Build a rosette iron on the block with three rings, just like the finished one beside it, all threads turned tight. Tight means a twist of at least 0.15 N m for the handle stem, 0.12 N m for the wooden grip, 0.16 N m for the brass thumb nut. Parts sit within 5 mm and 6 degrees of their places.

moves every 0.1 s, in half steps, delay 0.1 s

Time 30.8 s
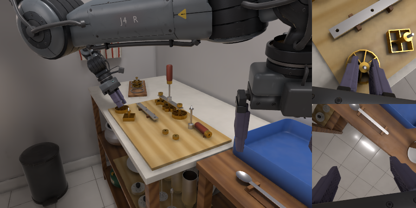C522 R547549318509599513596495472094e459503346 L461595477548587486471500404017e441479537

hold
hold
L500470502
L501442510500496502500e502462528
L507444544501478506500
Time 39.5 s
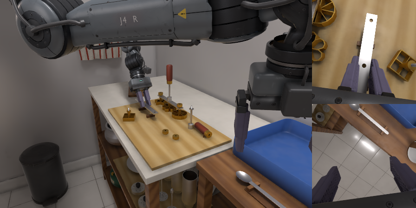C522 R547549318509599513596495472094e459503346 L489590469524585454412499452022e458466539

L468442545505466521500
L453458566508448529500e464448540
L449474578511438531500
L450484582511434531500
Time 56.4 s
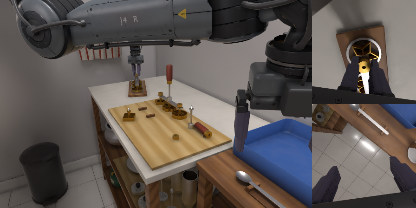C522 R547549318509599513596495472094e459503346 L469588590500600500596500473022e447456548

hold
hold
hold
L500500500500478500500
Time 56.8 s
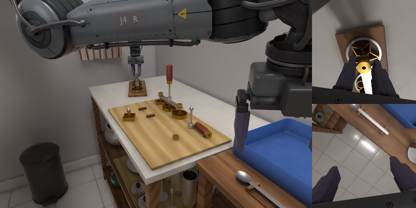C522 R547549318509599513596495472094e459503346 L469589590500600500596500473031e447457548

L500500498500438500500
L498498498500412500500
L498496500500406500500
L500496502500406500500
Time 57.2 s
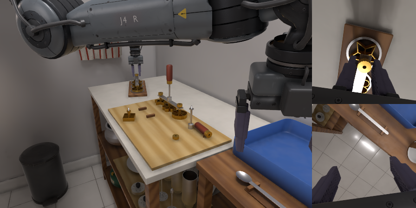C522 R547549318509599513596495472094e459503346 L468589590500600500598500522031e445457548

L500498500500406500500
L500500500500406500500
L500500500500404500500
L500500500498406500500e498504498
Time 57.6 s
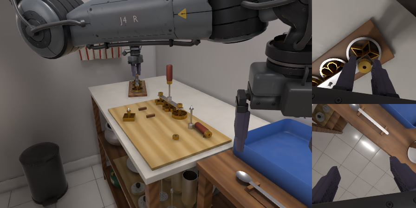C522 R547549318509599513596495472094e459503346 L468588590501600500558499581031e442458549

L500500500498406500500
L502500500500404500500
L500500500500404500500
L500500500500406500500
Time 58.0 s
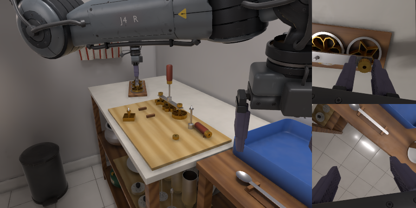C522 R547549318509599513596495472094e459503346 L469588590500600500488500599031e441460548

L500500500500406500500
L500500500500406500500
L500500500498406500500
L500500500498428500469
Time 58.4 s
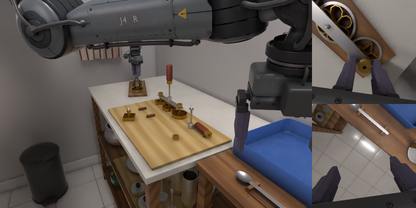C522 R547549318509599513596495472094e459503346 L469588590500600500420500560031e439462548

L500500500500466500500
L500500500500492500500
hold
hold
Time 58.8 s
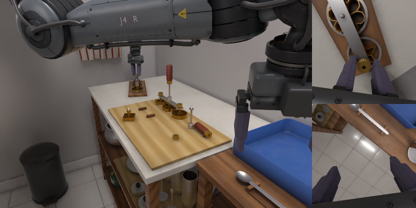C522 R547549318509599513596495472094e459503346 L469588590500600500411500546023e438463547

hold
L500502498
L500506498
L500508498500524500500
L500508498500570500500
L500508498502600500500e515492504
